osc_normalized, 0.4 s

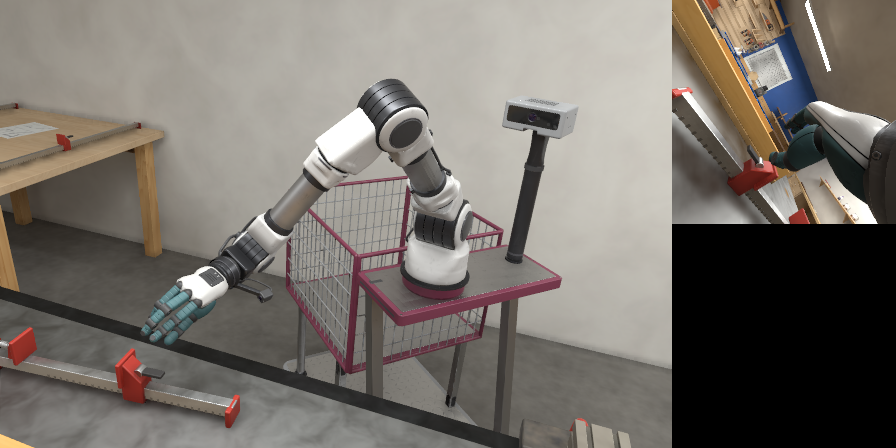R 428 -782 114, 14 -76 -63, 70 -38 61, 54, tips 24 37 125, 21 106 124, 4 106 125, -12 50 118. Camera 1209 -862 667, -82 41 -41, 42 90 6

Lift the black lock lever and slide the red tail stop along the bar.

[0.078, -0.043, -0.240, -0.051, 0.087, -0.011, -0.13, 0.000, 0.000, 0.000, 0.000, 0.000, 0.000, 0.000, 0.000, 0.000, 0.000, 0.000, 0.000]
